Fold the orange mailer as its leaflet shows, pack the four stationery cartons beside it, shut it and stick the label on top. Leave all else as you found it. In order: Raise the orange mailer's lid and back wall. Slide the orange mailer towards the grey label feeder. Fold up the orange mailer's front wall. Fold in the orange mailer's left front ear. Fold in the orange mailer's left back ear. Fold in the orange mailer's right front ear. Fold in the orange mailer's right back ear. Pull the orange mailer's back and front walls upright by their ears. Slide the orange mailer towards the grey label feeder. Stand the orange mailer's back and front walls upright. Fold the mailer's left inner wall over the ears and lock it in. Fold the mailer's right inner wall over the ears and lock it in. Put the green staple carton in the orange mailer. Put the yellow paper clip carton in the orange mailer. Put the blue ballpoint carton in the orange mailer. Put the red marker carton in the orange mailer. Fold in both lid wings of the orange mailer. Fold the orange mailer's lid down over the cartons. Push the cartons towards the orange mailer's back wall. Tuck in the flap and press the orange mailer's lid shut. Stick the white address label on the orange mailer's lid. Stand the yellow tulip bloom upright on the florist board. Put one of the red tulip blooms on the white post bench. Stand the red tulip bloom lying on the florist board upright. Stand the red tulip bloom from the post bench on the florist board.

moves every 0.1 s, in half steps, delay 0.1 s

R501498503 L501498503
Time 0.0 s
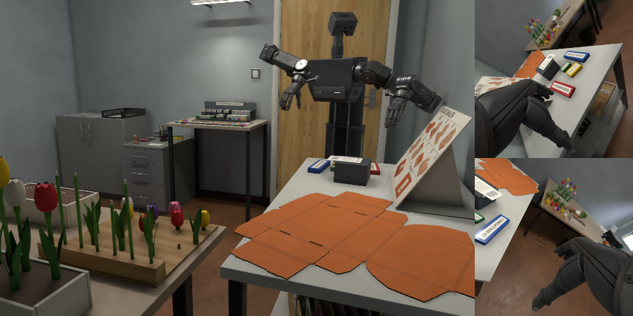C513 R562531651500600500433500426080t513490603i518589604m503590605r489590602l476588586e541467733 L663546620500600500568500574081t513510603i518411604m503410605r489410602l476412586e733526683

R503500503499500497500
R515506506499504487500
R535516511498508464500
R561524516497516437500e475534513 L498498504
R585520520496526411500e466542522
R605506524498540385500e458558530
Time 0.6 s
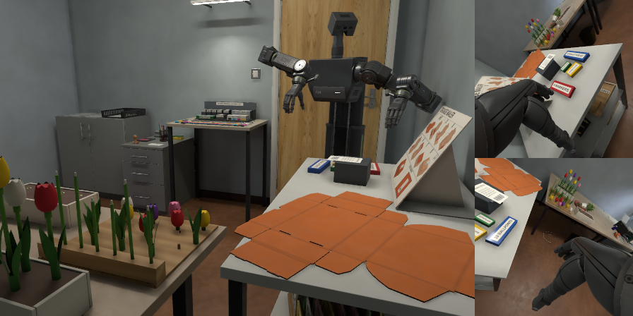C513 R567533652513599499431508428080t513490603i518589604m503590605r489590602l476588586e539470734 L663546620500600500568500574081t513510603i518411604m503410605r489410602l476412586e733526683

R614478524502552361500e452574540
R607440521507566339500e445590555
R575400513517580322500e446600568
R524366504529590305500e448610584
R454350500541596293500e455612598
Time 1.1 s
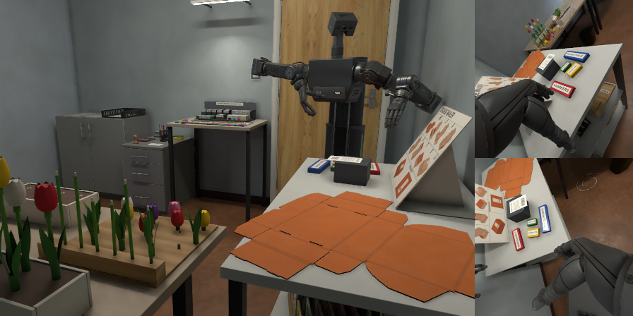C513 R594524656590535474457580457080t513490603i518589604m503590605r489590602l476588586e528485744 L663546620500600500568500574081t513510603i518411604m503410605r489410602l476412586e733526683

R380356500551600284500
R312386509558598279500
R262436529562596276500
R235494556561590278500
R237548585558586285500
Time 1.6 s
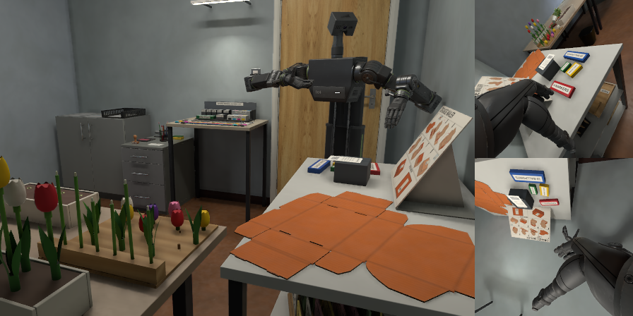C513 R566494654512450414577559477080t513490603i518589604m503590605r489590602l476588586e520507768 L663546620500600500568500574081t513510603i518411604m503410605r489410602l476412586e733526683

R265592613551584295500e515550640
R308620634547582309500e520532633
R357634647542578324500e525516622
R405630651541574343500e524496609
R444618646538570364500e523484597
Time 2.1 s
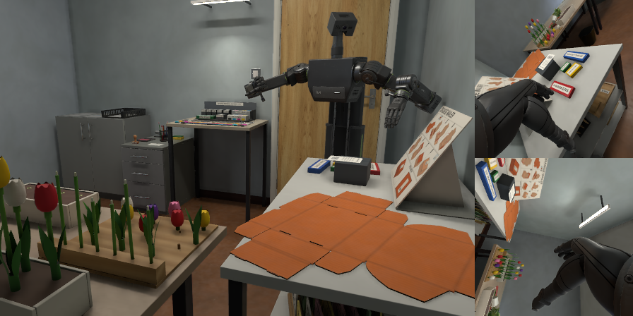C513 R515515678439540431551453428080t513490603i518589604m503590605r489590602l476588586e523516799 L663546620500600500568500574081t513510603i518411604m503410605r489410602l476412586e733526683

R475600636536562385500e520476579
R498578619531554404500e518474567
R509558598529544425500e514476548
R515540574522534446500e511480533
R513524550515524465500
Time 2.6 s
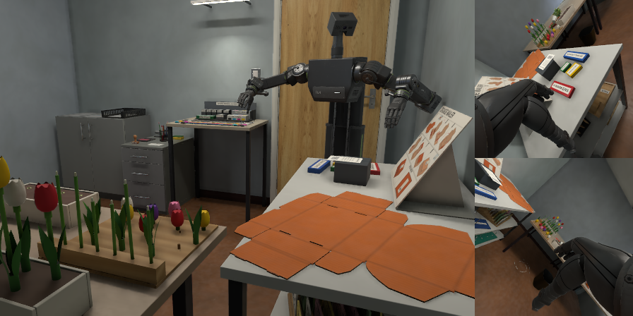C513 R509538707477593469472464411080t513490603i518589604m503590605r489590602l476588586e527511816 L663546620500600500568500574081t513510603i518411604m503410605r489410602l476412586e733526683

R508512527
hold
hold
R501500503503500499500
hold
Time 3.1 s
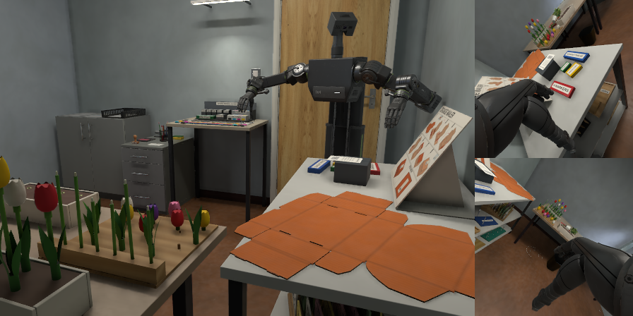C513 R511542714489597478458475413080t513490603i518589604m503590605r489590602l476588586e528509819 L663546620500600500568500574081t513510603i518411604m503410605r489410602l476412586e733526683

R502498501
R513488490497494501500 L475490507498506505500e505478485
R531476474496484500500 L438478512497512512500e507452464
R545466463495478502500 L408468516497518516500e498444445
R552462457495474502500 L395464519498522519500e488448438
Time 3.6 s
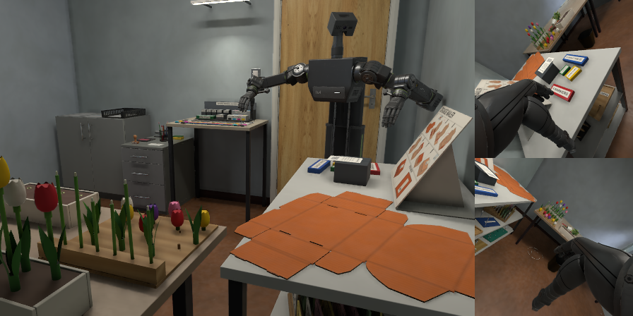C513 R513540712490597477461475411080t513490603i518589604m503590605r489590602l476588586e528510818 L659545621497600499570503572081t513510603i518411604m503410605r489410602l476412586e734523681

R552462455495474502500 L393462520497522521500
R554462456496472500500 L394462521497522523500
R541470468496480500500 L420472517496516518500
R522482484497488501500 L457482509
L485492504
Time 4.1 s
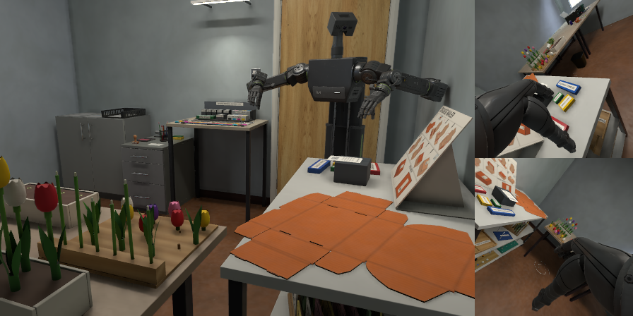C513 R524532702494596473479472406080t513490603i518589604m503590605r489590602l476588586e525514809 L636537625484599499579514560081t513510603i518411604m503410605r489410602l476412586e730511667

hold
hold
hold
hold
hold
L501498503
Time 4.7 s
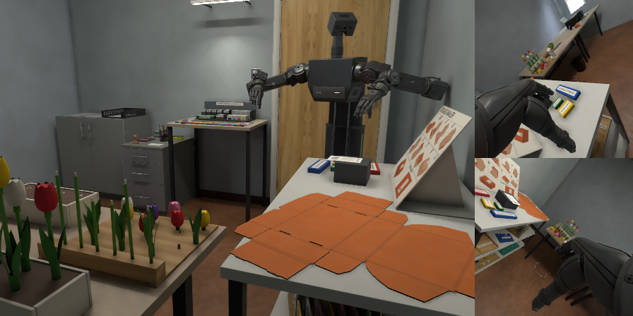C513 R525531701494596472481471406080t513490603i518589604m503590605r489590602l476588586e525514808 L634537625481598499579516559081t513510603i518411604m503410605r489410602l476412586e730511666

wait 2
L501498503
Le496512500
Le488538503
Le480562506
Le470576509
Le461582509
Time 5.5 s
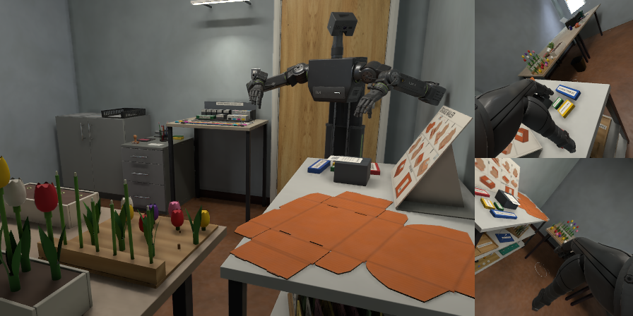C513 R525532701494596472481471406080t513490603i518589604m503590605r489590602l476588586e525514808 L634536625481598499579516559081t513510603i518411604m503410605r489410602l476412586e728516667

Le464568508
hold
hold
hold
hold
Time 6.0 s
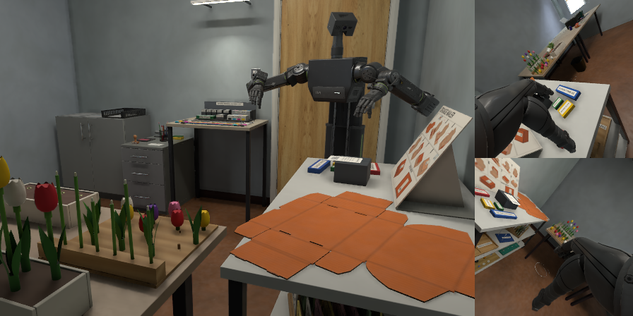C513 R525531701494596472481471406080t513490603i518589604m503590605r489590602l476588586e525514808 L634536625481598499579516559081t513510603i518411604m503410605r489410602l476412586e722528668

B501499501
B503497503
B506494506
R499500502 B510491509
B513489512
B515486515
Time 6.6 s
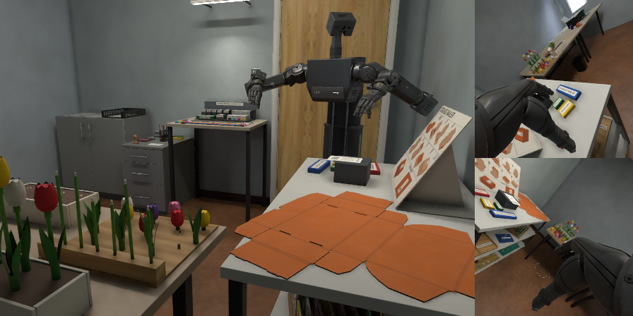C513 R523531699494596472483471406080t513490603i518589604m503590605r489590602l476588586e521515806 L633536625481598498578516560081t513510603i518411604m503410605r489410602l476412586e720528669

B518483518
B521481521
L498498504 B524479524
B527476526
B530473528
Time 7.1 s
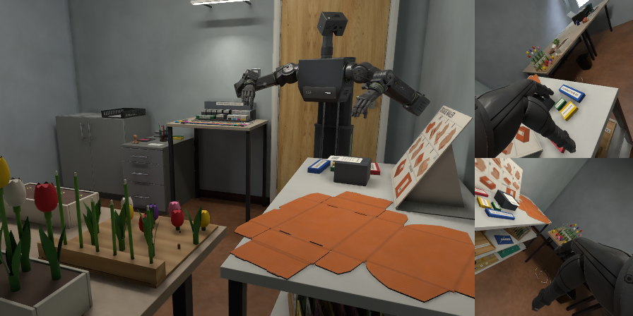C513 R514531689497596471490471405080t513490603i518589604m503590605r489590602l476588586e503515795 L629536623481598497573516566081t513510603i518411604m503410605r489410602l476412586e713528673

B532471531
B534469534
B537468536
B539466537
B541464539
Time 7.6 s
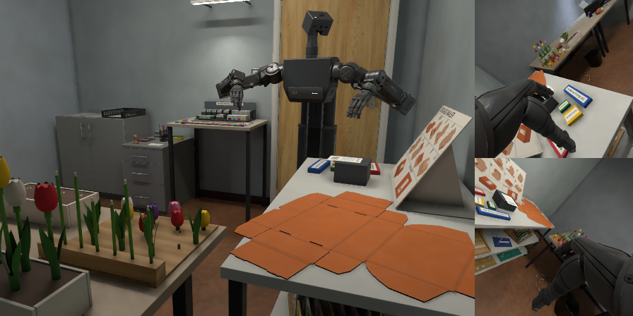C513 R499531670500596471501471404080t513490603i518589604m503590605r489590602l476588586e476515774 L621536619482598495565516574081t513510603i518411604m503410605r489410602l476412586e699528679

B544462542
B546460544
B547458545
B549457547
B551457549
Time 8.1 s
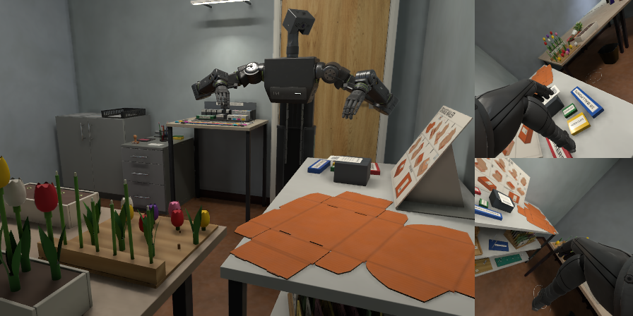C513 R484531642505596472517471406080t513490603i518589604m503590605r489590602l476588586e444515741 L613536611483598492552516584081t513510603i518411604m503410605r489410602l476412586e679528684

B552456550
B553454550
B554453551
B555453552
B556453553
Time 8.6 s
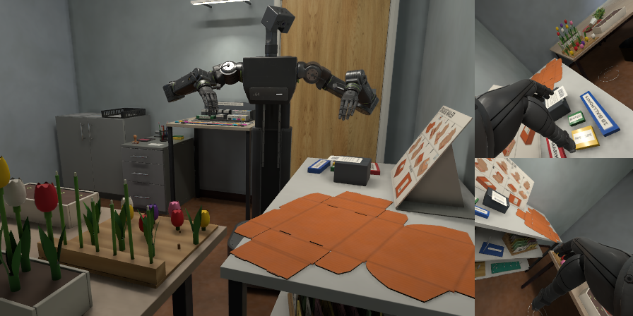C513 R472531607510596473535471411080t513490603i518589604m503590605r489590602l476588586e414515696 L604536602485598489535516592081t513510603i518411604m503410605r489410602l476412586e655528686

B556452554
B556452554
B557452554
B557452553
B556452553
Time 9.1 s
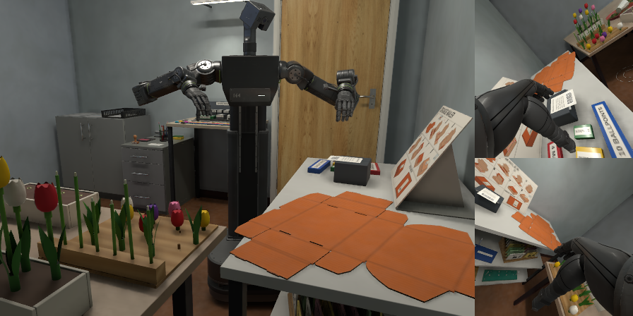C513 R467531571515596476551471419080t513490603i518589604m503590605r489590602l476588586e392515643 L598536591487598486517516597081t513510603i518411604m503410605r489410602l476412586e631528682

B556452553
B556452553
B555453553
B553454552
B552455550
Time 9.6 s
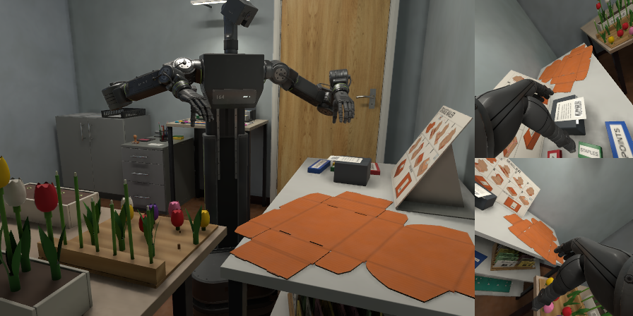C513 R470532528520596480568471432080t513490603i518589604m503590605r489590602l476588586e381515587 L594536576491598484495516599081t513510603i518411604m503410605r489410602l476412586e607528674

B552456549
B551457548
B549458546
B546459545
B545460543
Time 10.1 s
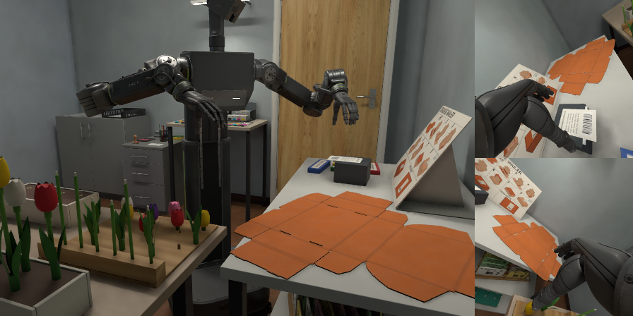C513 R480532493524596484579471446080t513490603i518589604m503590605r489590602l476588586e382515534 L593536563494598482476516596081t513510603i518411604m503410605r489410602l476412586e587528662

B543462541
B541464539
B539466538
B536468536
B534470533
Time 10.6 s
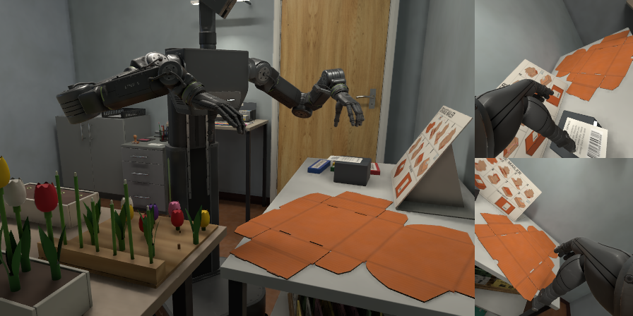C513 R494532465526596488587471459080t513490603i518589604m503590605r489590602l476588586e390515491 L593536553497598482462516591081t513510603i518411604m503410605r489410602l476412586e572528649

B531472530
B529474528
B526477525
B523479522
B520482520
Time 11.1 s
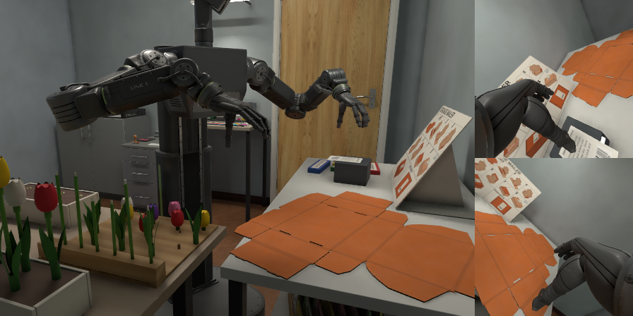C513 R506532447527596491591471469080t513490603i518589604m503590605r489590602l476588586e400514460 L595536545499598481451516586081t513510603i518411604m503410605r489410602l476412586e563528639

B518484518
B515486514
B511489511
B508492508
B506495506
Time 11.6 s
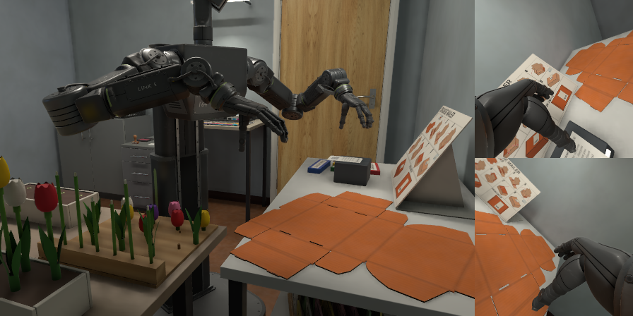C513 R513532438528596492592471475080t513490603i518589604m503590605r489590602l476588586e407514444 L596536542500598481446516583081t513510603i518411604m503410605r489410602l476412586e559528633

hold
hold
hold
hold
hold
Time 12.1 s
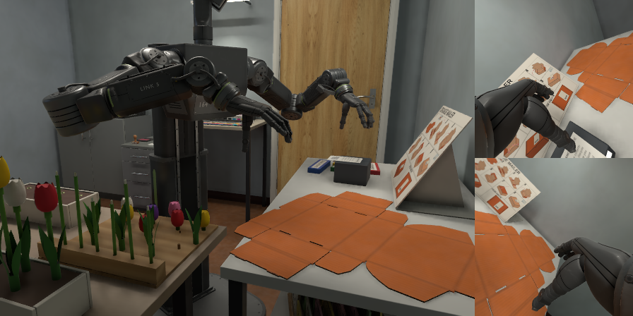C513 R515531437528596493593471476080t513490603i518589604m503590605r489590602l476588586e408514442 L597536541500598481445516582081t513510603i518411604m503410605r489410602l476412586e558528632

R505514478502510510500t500501500i500499500m500499500r500499500l500499500 L494506454504498500500e543458486
R511526459506518520500t500506501i500494501m500493500r500493500l500495503 L489514412510496502500e579440454
R516540444508526526500t500511501i500489501m500488500r500488500l500492504 L490524384514492502500e592462411
R519548436509528528500t500515501i500486501m500488500r500488500 L493532372516490503500e581498376
R519552436509528528500t500513500i500488500m500488500r500488500l501493503 L493534368514492502500e566516356
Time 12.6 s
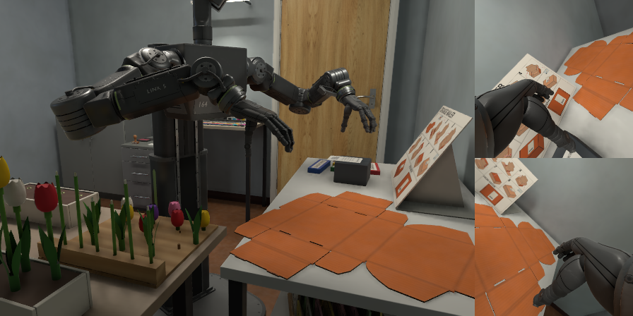C513 R516536431518598494593481467075t513495604i518583605m503583605r490583602l476584588e414517441 L595539529499599487443511582081t513510603i518411604m503410605r489410602l476412586e569522624

R520554439508526527500t500506500i500498500m500498500r500494500l501494502e567504488 L493536366514492502500e555512351
R521556443507524525500t501521498i500490499m500493499r500495500l500493502e561488485 L494540370515494500500e542502355
R522558446506522522500t500501500i500498500m500497500r500498500e557484486 L498544375515494500500e533488361
R521560448505520519500t500512499i500493500m500495500l500498500e558494493 L504548382515494500500e525478369
R521564452503518519500t499492500i500503500m500500501e559506500 L509550386514492502500e518470375
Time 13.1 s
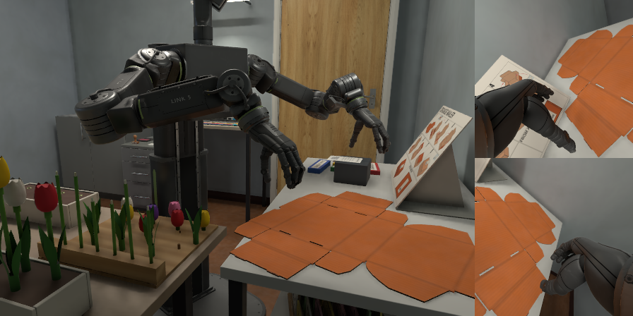C513 R521548418497600499586502449041t513516604i518568605m503571605r490571602l477573592e428517438 L595548501497600499438499579081t513510603i518411604m503410605r489410602l476412586e580523594

R520568459504514517500 L514556388514492502500e508464372
R522568466503512512500i500503500m500501500 L519562388515492500500e498460366
R522570470502510510500t500496500 L524568395515492500500e483472366
R522572475499508506500 L529572405513492499500e467488372
R521574483 L527576429509494500500
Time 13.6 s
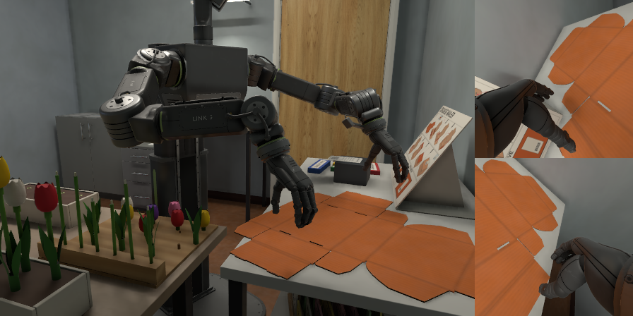C513 R525563408485599504579514440049t512509604i518571605m503571605r490571602l477573592e440520438 L598562477495599512434487574081t513510603i518411604m503410605r489410602l476412586e581516565

R518578488499502502500 L526580455
R515570496 L520574478
R510558498 L512560492
R504542502 L505542498
R501526503 L500528500
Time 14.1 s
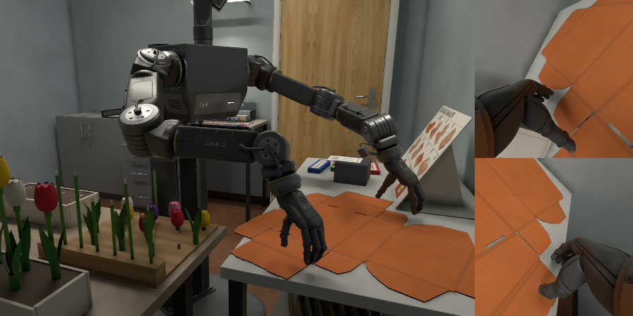C513 R529578405483598505577516439050t512508604i518571605m503571605r490571602l477573592e447525442 L604577467494598517432484572081t513510603i518411604m503410605r489410602l476412586e574520550

R499514502 L499516502
hold
L497500501500500500500
hold
hold
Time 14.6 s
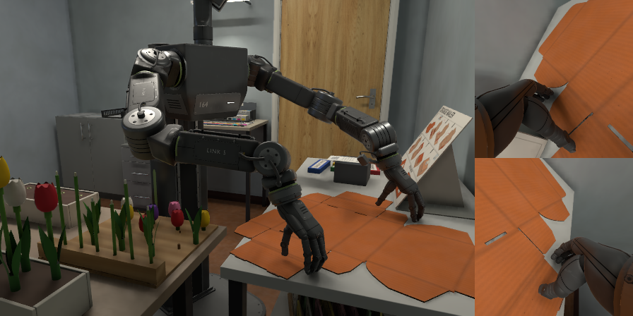C513 R530583405483599504577516438050t512508604i517570605m503571605r490571602l477573592e448527443 L604582466494599516432484572081t513510603i518411604m503410605r489410602l476412586e573521549

hold
hold
hold
L500498504
hold
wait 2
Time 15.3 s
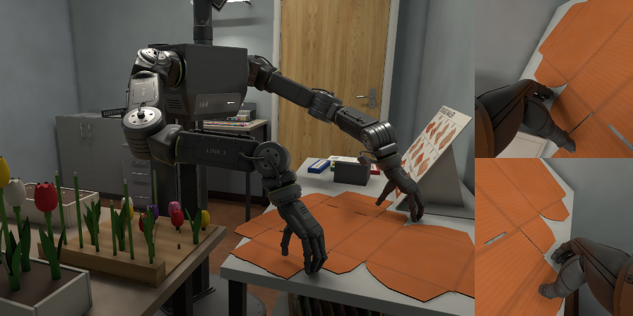C513 R530583405483599504577516438050t512508604i517570605m503571605r490571602l477573592e448527443 L604582467494599516432484572081t513510603i518411604m503410605r489410602l476412586e573521549

R498500504 L497498503
R497500516 L489498506
R496500529 L482498512
R488500532500498500500i501500500 L470498519500498500500
R480500526500494500500 L460498526500494500500
R474500519500490500500 L448500534500490500500
